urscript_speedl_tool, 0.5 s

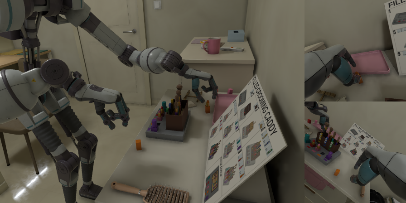R -148 375 618, 22 97 -3, 97 -22 -14, 13, tips 22 34 154, 23 82 154, 9 54 93. L 241 445 923, 25 94 -24, -97 24 -8, 20, tips 21 -30 153, 22 -86 155, 9 -54 92. Base. Camera 528, -3 44 90, 100 7 0

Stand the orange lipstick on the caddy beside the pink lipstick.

speedl(in_tool([0.000, 0.000, 0.000, 0.00, 0.00, 0.00]), a=5) # right
rq_move(226) # right
set_thumb([0.000, 0.000, 0.000]) # right
set_index([0.000, 0.000, 0.000]) # right
set_middle([0.000, 0.000, 0.000]) # right
speedl(in_tool([-0.019, 0.018, 0.067, -0.01, 0.01, 0.03]), a=5) # left
rq_move(213) # left
set_thumb([0.000, 0.000, 0.000]) # left
set_index([0.000, 0.000, 0.000]) # left
set_middle([0.000, 0.000, 0.000]) # left
set_base([0.000, 0.000, 0.000])
